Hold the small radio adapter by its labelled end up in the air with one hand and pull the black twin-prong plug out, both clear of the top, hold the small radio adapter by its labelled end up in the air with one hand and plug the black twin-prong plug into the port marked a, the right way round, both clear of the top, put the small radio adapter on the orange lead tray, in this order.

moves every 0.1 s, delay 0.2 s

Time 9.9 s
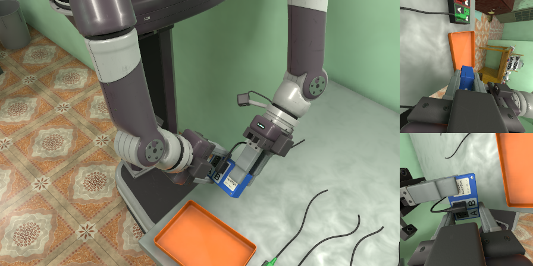C549 R515655359558574534448566446055e468550369 L524651349448566445443426465029e544552412

hold
hold
R500500501500500500513
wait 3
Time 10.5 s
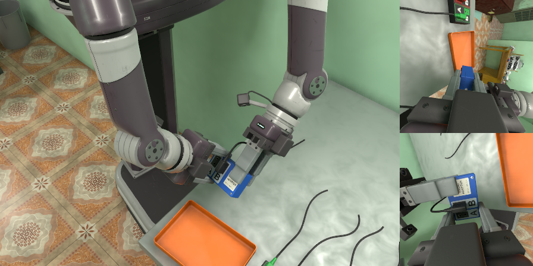C549 R515655359558574534448566446060e468550369 L524651349448566445443426465029e544552412

R497494500
R491487497
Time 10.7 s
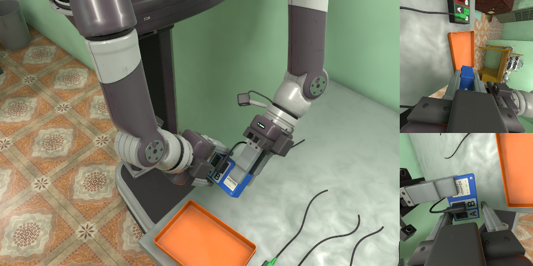C549 R515655359558574534448566446068e468551369 L524651349448565445443425465029e544552412

R486481493502503501500
R485480492506507504500
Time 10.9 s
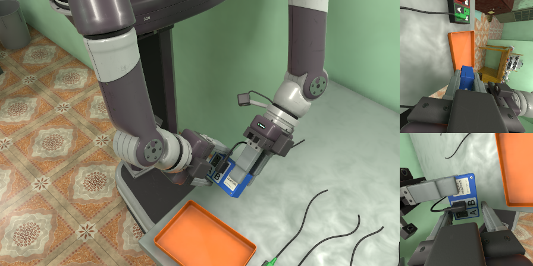C549 R514654358558574534448566446068e468550369 L524651349448565445443425465029e544552412

R488484494514517508460
R494491498524530514460
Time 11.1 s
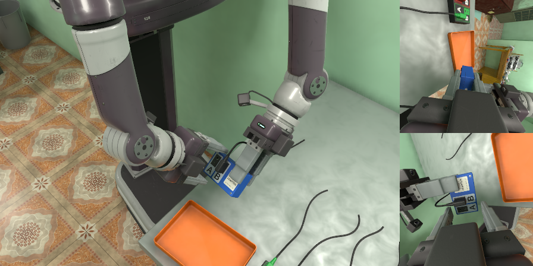C549 R511650357558574534445566449068e466547369 L524651349448565445443425465029e544552412

R499497500531539518478
R501499501533542520500
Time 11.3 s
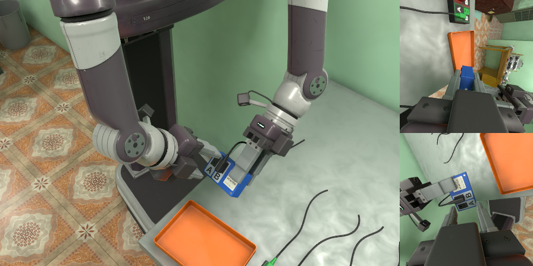C549 R508647355558574534434567466032e464544368 L524651349448565445443425465029e544552412

R500499501533542520500
R500499502533542519500
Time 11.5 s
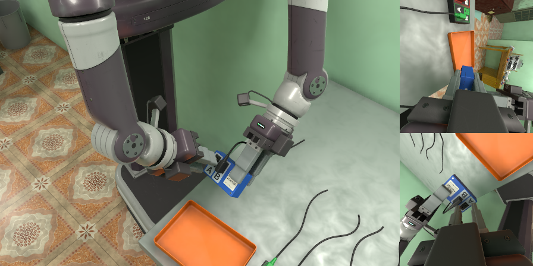C549 R509647355558574534421561503025e464542367 L524651349448565445443425465029e544552412

R502498500527535516500
R507496496518523511500
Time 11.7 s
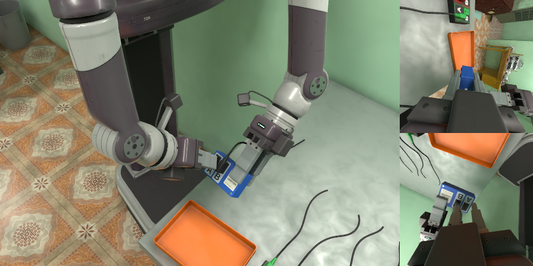C549 R509647355558574534420544540025e465541365 L524651349448565445443425465029e544552412

R510494493511514507500
R511493492508511505500
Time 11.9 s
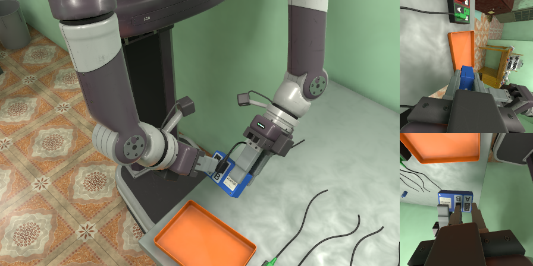C549 R509646355558574534428526565025e466541363 L524651349448565445443425465029e544552412

R509495494506508504500
hold
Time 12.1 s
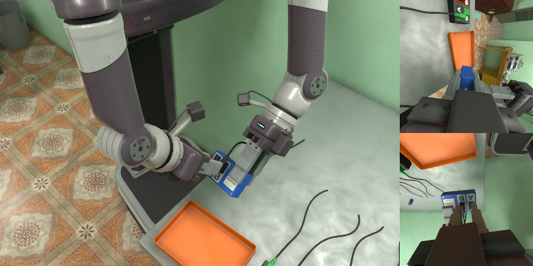C549 R512645353557574534434518573025e467540363 L524651349448565445443425465029e544552412

hold
hold
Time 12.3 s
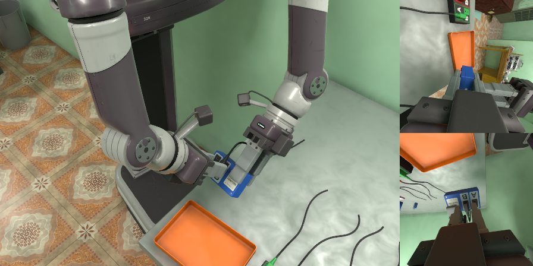C549 R513645352557575535437513577025e468540362 L524651349448565445443425465029e544552412

hold
R503504503499500499494
R507508505499501499500
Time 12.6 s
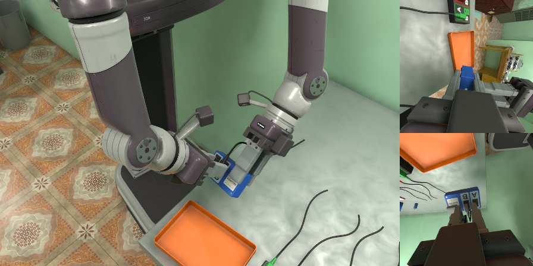C549 R513645352557574535437513577025e469540362 L524651349448565445443425465029e544552412

R508509507
R506507506
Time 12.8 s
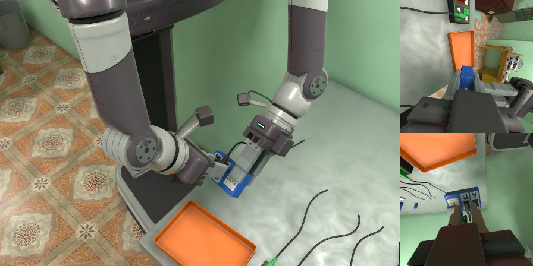C549 R513645352557574534437513577025e469540362 L524651349448565445443425465029e544552412

R503504503499500500500
hold
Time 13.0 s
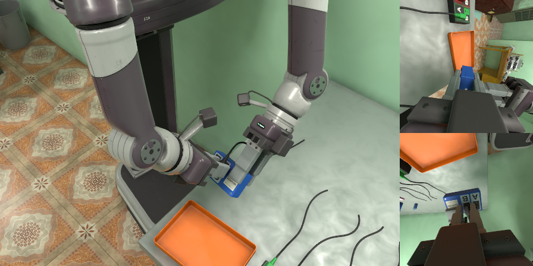C549 R515647353558574534438514577019e470542362 L524651349448565445443425465029e544552412

R500499501
hold
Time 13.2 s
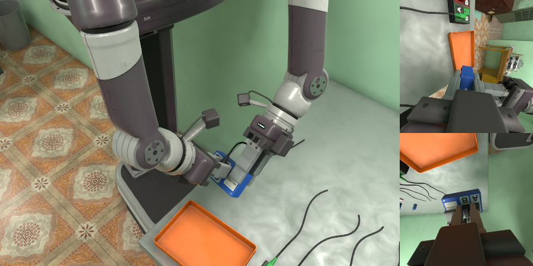C549 R516649354558574534438514577019e471543362 L524651349448565445443425465029e544552412

R500499501500500500481
hold
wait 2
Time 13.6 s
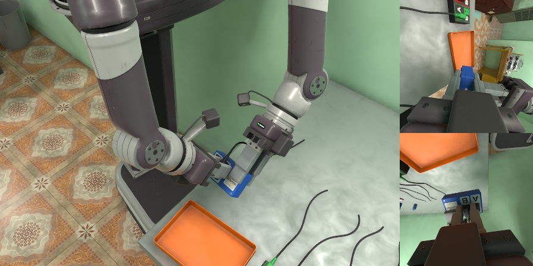C549 R516649353558574533438514577019e471543362 L524651349448565445443425465029e544552412

hold
hold
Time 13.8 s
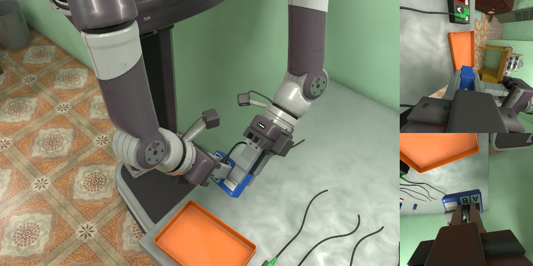C549 R516649353558574533438514577011e471543362 L524651349448565445443425465029e544552412

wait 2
R499497501
R498496500500499501500
R497494499
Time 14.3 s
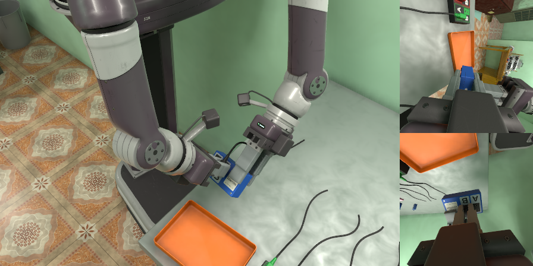C549 R516649353558574533438514577010e471543362 L524651349448565445443425465029e544552412

R495493499500499501500
R494492498500499501500
